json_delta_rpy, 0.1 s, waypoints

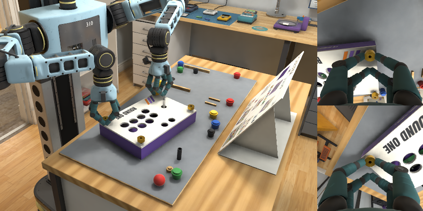R 406 -158 85, 6 -6 -100, 68 73 0, 16, tips 18 -16 129, 19 16 130, -19 5 126, -19 -5 126. L 421 120 84, 9 -2 -100, 15 99 -1, 16, tips 19 15 129, 19 -17 130, -19 -5 126, -19 5 126. Base. Camera 1082 -743 679, -52 68 -52, 78 63 3

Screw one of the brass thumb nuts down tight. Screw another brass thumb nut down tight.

{"right": {"position": {"x": -16.2, "y": -5.3, "z": 0.0}, "rotation": {"roll": 0.0, "pitch": 0.0, "yaw": -59.0}, "grip": 0.01, "thumb": {"thumb_x": 0.4, "thumb_y": 30.4, "thumb_z": -18.2}, "index": {"index_x": 0.0, "index_y": -42.6, "index_z": -31.8}, "middle": {"middle_x": 0.0, "middle_y": -31.4, "middle_z": -26.0}, "ring": {"ring_x": 0.0, "ring_y": 30.8, "ring_z": -25.6}}, "left": {"position": {"x": -11.5, "y": -14.4, "z": 2.0}, "rotation": {"roll": 0.4, "pitch": -0.2, "yaw": -58.6}, "grip": 0.01, "thumb": {"thumb_x": -0.1, "thumb_y": -28.6, "thumb_z": -17.2}, "index": {"index_x": 0.0, "index_y": 43.9, "index_z": -33.3}, "middle": {"middle_x": 0.0, "middle_y": 31.4, "middle_z": -25.9}, "ring": {"ring_x": 0.0, "ring_y": -30.9, "ring_z": -25.5}}, "base": {"forward": 0.2, "left": -0.4, "turn_left": 0.0}}
